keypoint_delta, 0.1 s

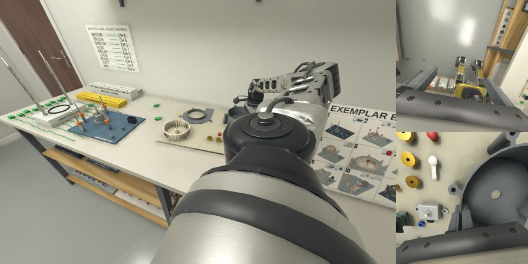R 266 429 610, 0 100 0, -4 0 100, 3. L -304 44 -131, 0 100 0, 41 0 91, 110. Base. Head -66 38. Camera 486, 0 61 79, 100 0 0

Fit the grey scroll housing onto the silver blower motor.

R499496500501499505501499496 L500500500 B500500500 E500500
